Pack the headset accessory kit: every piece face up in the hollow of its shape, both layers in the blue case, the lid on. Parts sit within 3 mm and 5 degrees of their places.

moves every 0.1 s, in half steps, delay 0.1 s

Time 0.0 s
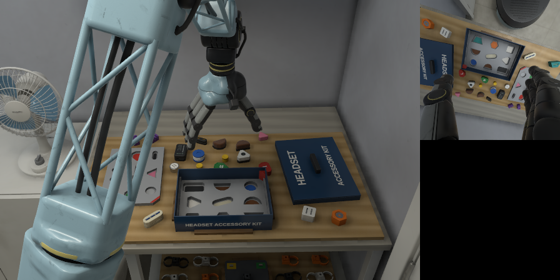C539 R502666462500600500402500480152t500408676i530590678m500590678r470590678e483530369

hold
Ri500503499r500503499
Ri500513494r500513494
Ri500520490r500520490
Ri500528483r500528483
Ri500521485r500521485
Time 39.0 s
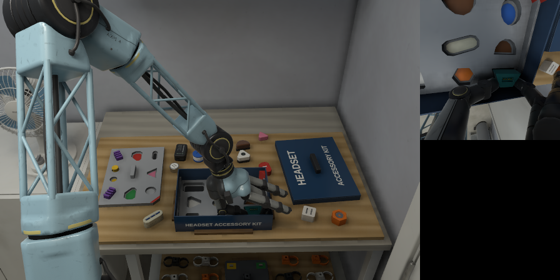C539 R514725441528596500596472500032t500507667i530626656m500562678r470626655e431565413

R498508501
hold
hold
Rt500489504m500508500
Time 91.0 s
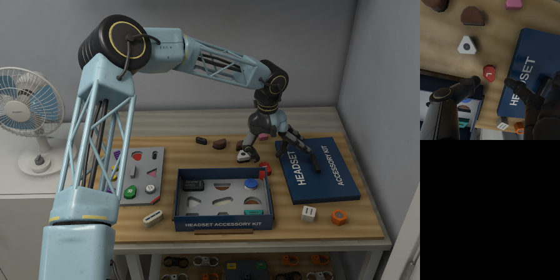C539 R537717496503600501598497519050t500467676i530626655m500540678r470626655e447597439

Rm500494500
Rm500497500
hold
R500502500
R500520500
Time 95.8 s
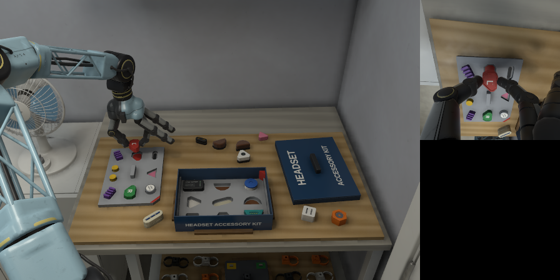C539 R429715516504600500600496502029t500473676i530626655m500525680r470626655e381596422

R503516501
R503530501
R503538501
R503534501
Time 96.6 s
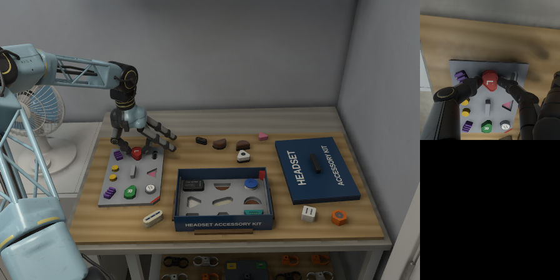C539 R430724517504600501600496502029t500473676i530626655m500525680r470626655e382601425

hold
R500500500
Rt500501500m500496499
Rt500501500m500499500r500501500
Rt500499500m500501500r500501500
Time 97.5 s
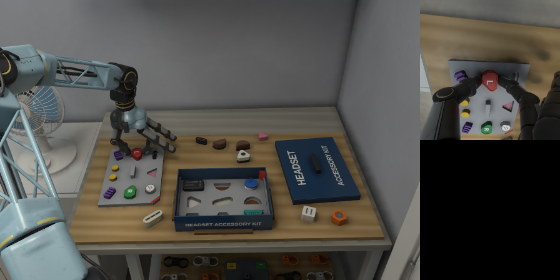C539 R430725517504600501600496502033t500471676i530626655m500527680r470626656e382601425

Rt500493500m500507499
Rt500495499i500499501m500505498r500499500
Rt500498499m500502498
hold
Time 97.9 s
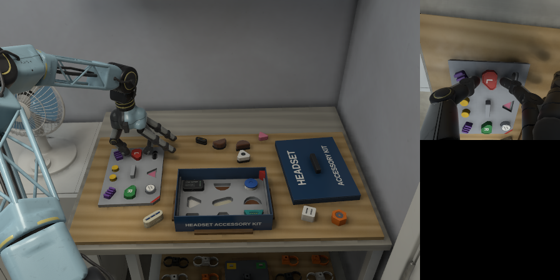C539 R430725517504600501600496502043t500466676i530626656m500532678r470624658e382601425

Rt500501500i500499501m500499500r500504496
Rr500505496
hold
hold
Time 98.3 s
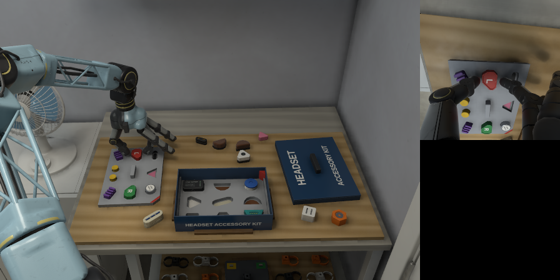C539 R430725517504600501600496502041t500467676i530625657m500531678r470623659e382601425

R508480504500494500500t500502500m500498500
R522462507500486500500t500505500m500495500
R558460517500468500500m500495500e544482514
R592478530499448503500t500505500m500495500e574490532
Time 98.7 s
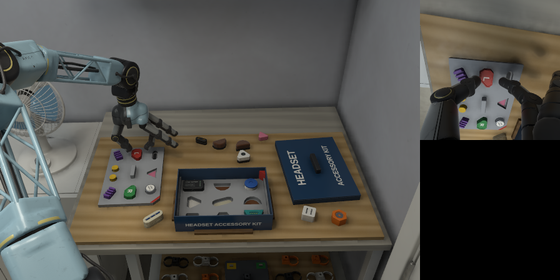C539 R433720518504600501600496509036t500469676i530625657m500528678r470625657e383598424

R617492538499436503500t500505500m500495500
R624494541499430503500t500502499i500499501m500496499r500499501
R624494539499428503500t500508498i500496503m500487496r500496503
R622496540499428503500t500500501i500499500m500499500r500499500e607516541
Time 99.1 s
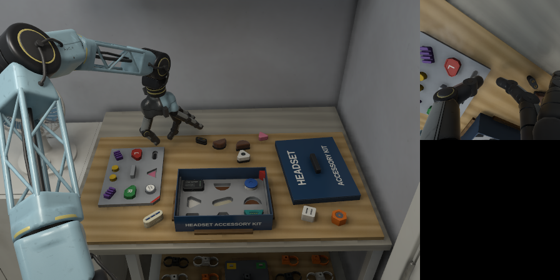C539 R456718525502600501585498553025t500474675i530625657m500523678r470625657e402597432

R617498538500432500500t500504499i500499501m500495499r500499501
R604498534500440500500t500499501i500503498m500505502r500503498
R583496527500454500500
R558498519501468502500
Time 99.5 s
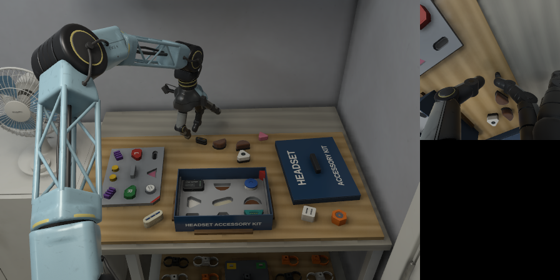C539 R479717533501600500551500586020t500476675i530625657m500519677r470625657e423601440

R527498509503484501500
hold
hold
R498500501499500498500
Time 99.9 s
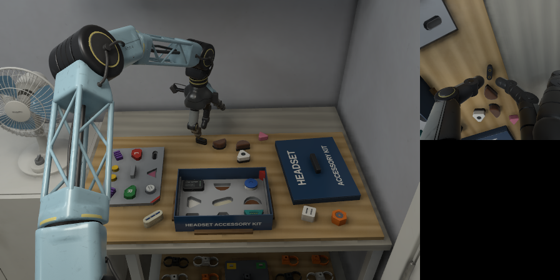C539 R485717534500600501542499591023t500476676i530624658m500522678r470624658e431603442

hold
hold
R500524500
R500548500
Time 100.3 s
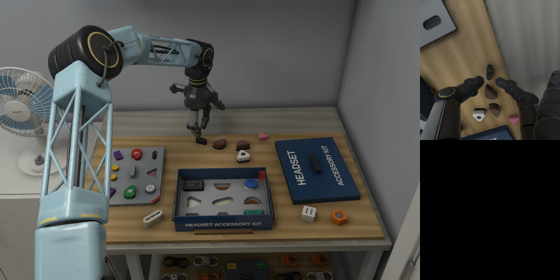C539 R485717534501600500542499591023t500476676i530624658m500522678r470624658e431603442

R498558501
R498542501
R500522500
R502508499
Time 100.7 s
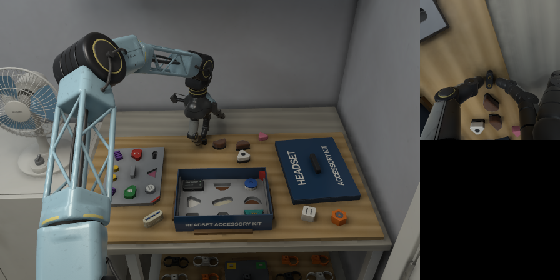C539 R484727534501600500542500591023t500476676i530624658m500522678r470624658e431608444

hold
hold
hold
hold
Rt500506500i500504496m500495501r500504496
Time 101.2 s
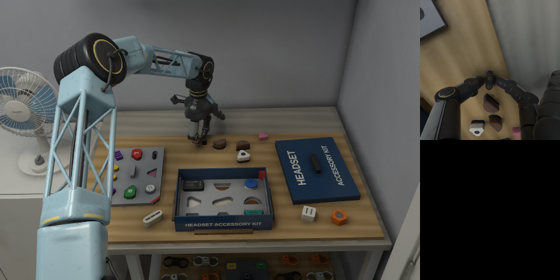C539 R484728534501600500542499591023t500476676i530624658m500522678r470624658e431608444

hold
Rm500494500
Ri500504496m500494499r500504496
Rm500492499
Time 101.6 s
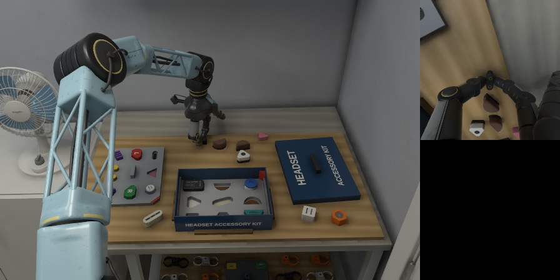C539 R484728534501600500542499591014t500480676i530625657m500517679r470625657e431608444

Rt500502500
Rt500504500m500492499
Rt500505499m500490497r500502498
R500500500t500507498m500489496
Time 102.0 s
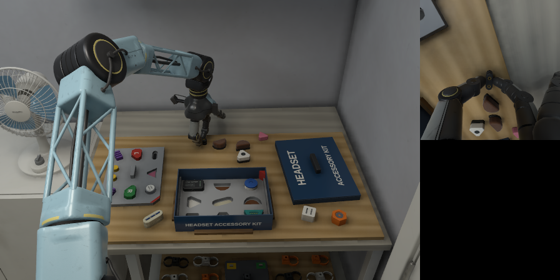C539 R485728534501600500542499591012t500480677i530627655m500515680r470627655e431608444

Rt500508497
hold
hold
R499476498500502500500
R492452495500508500500e485476489
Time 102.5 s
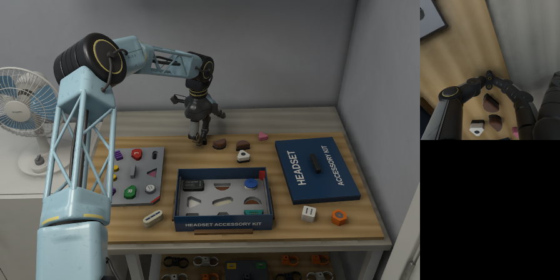C539 R485728535501600500542499591011t500480677i530627655m500515679r470628654e431608444

R459444481502534499500e449460477
R420458464500562500500e417456467
R397474453500580500500e394462461
R393486448502586499500
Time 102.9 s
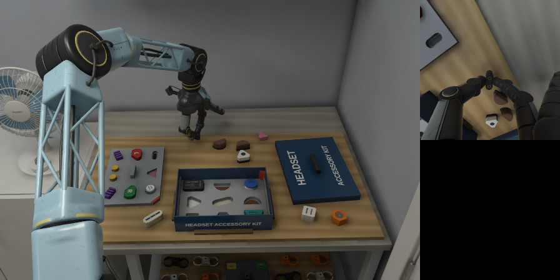C539 R477718531501600501562499579011t500480677i530627655m500515679r470628654e422601440

R393494448501586497500
R394496450499584498500
R411496456497572499500e407500462
R434496467497554499500
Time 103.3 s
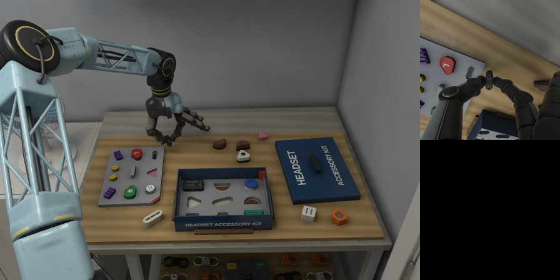C539 R455716520503600502596497528011t500480677i530627655m500515679r470628654e400595430

R461498482497532499500
R485500493
hold
hold
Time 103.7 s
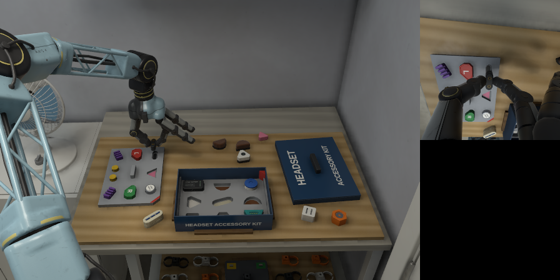C539 R445715516504600501600496502011t500480677i530627655m500515679r470628654e390596426

R498504501
R498524501500500496500
R498544501501500491500
R498546501
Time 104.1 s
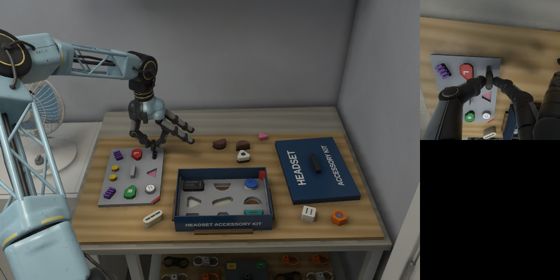C539 R445717516505600501600495502011t500480677i530627655m500515679r470628654e389597426

R500534500
R503516501
R500506500
hold
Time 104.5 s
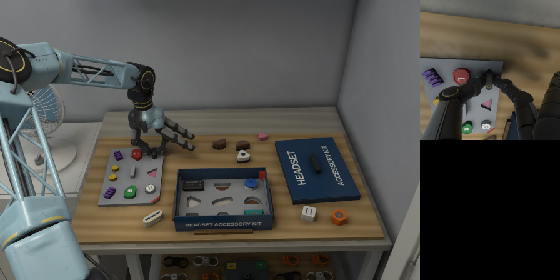C539 R445725516507600501600493502011t500480677i530627655m500515679r470628654e387601428

Rt500501499m500497498
Ri500501499
Rt500501500m500499500r500501500
Rt500501500i500501500m500499500
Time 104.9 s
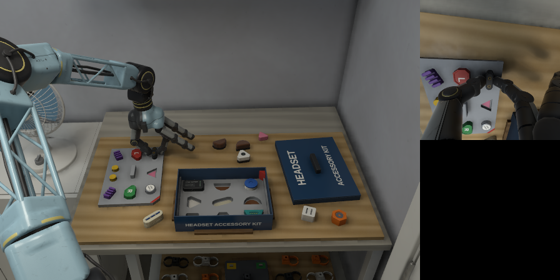C539 R445725516507600501600492502012t500480676i530627655m500516679r470628654e387601428

Rt500499500m500500501
Rm500500499
Ri500500501
Rt500497500i500501500m500503499
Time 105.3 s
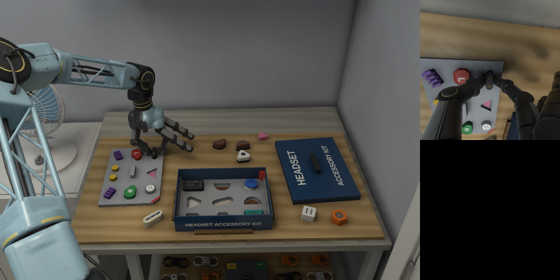C539 R445725516507600501600493502014t500479676i530627655m500517680r470622659e387601428

Rt500493500i500499501m500508500r500505496
Rt500492499i500499501m500507499r500504497
Rt500493499i500499501m500503499r500502498
hold
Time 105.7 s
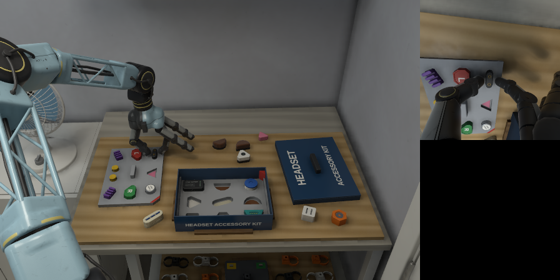C539 R445725516507600501600493502025t500474676i530626655m500522679r470625656e387601428

Rt500501500i500499501
Rt500504500r500502498
Rt500505500m500499500
hold
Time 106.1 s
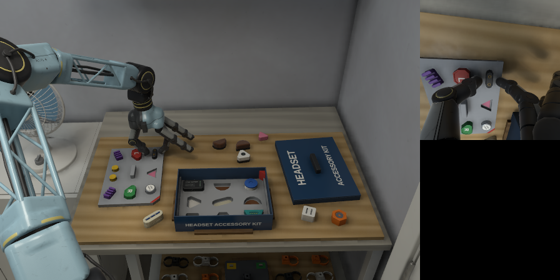C539 R445725516508600501600492502027t500472676i530625656m500523678r470623659e387601428

R502496499
R507480502
R519462506498496501500
R554464514496488500500e535494515
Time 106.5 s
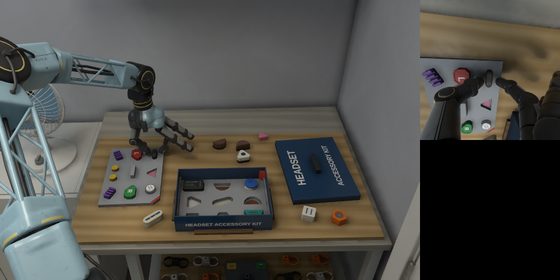C539 R446723516508600501600492502023t500475675i530625657m500522678r470623659e388600428

R591478520494478500500e561506533
R615492528492474501500e583516544
R622494529492472501500e592522547
R624496528494470500500e591528545
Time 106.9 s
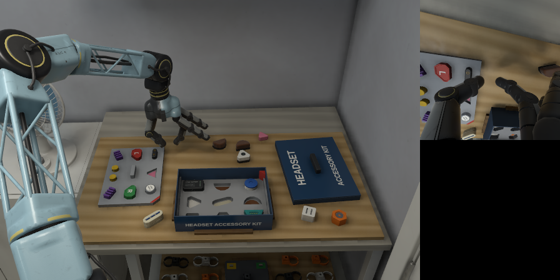C539 R462718520508600497598493516023t500476675i530625657m500522678r470623659e399601433

R624498528493470498500
R624498528493470498500
R624500529493470498500
R624498529493472498500
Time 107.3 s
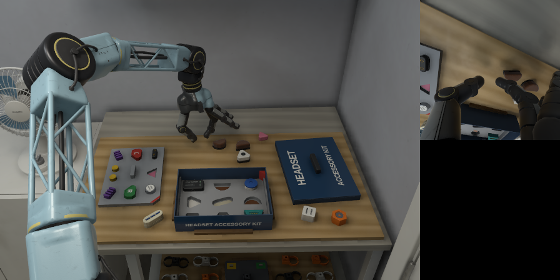C539 R487717526509599493593494537023t500476675i530625657m500522678r470623659e419607442

R622498529493472498500e598550528
R622498529494470496500
R621500527494470496500
R617498527494474496500
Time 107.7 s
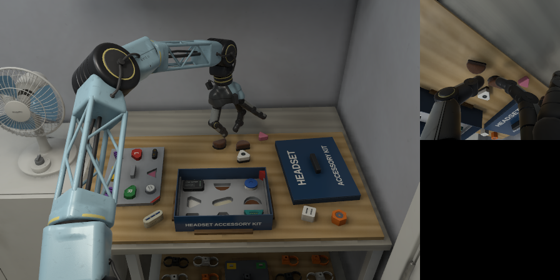C539 R513717532512599489583496556023t500476675i530625657m500522678r470623659e440617448

R607498524496476495500
R580500519497480497500
R554498512499486498500
R528500507
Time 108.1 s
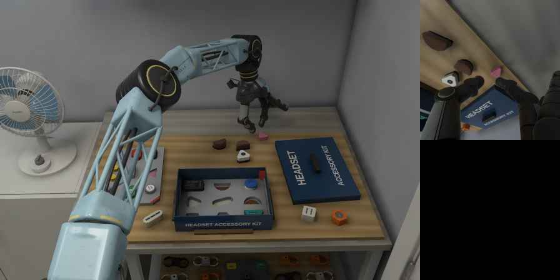C539 R534717537517598487571497570023t500476675i530625657m500522678r470623659e461629450

hold
hold
hold
R500524500500506500500t500498500m500502500
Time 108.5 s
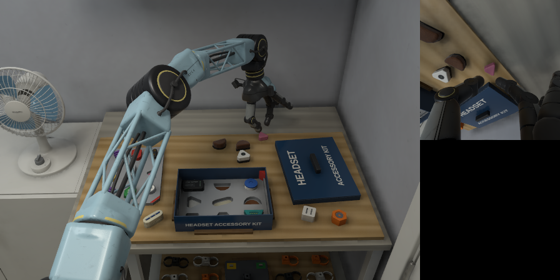C539 R538717537517598488569496572023t500476675i530625657m500522678r470623659e464631449

R499548503500512500500t500494500m500506500
R501558502t500493500m500507500
R501542502
R499522498
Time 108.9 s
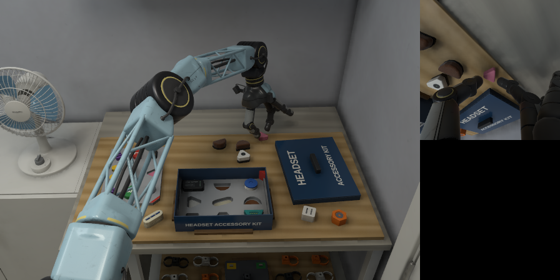C539 R538725538517598487573497568032t500471676i530625657m500527678r470623659e466636450

hold
hold
hold
hold
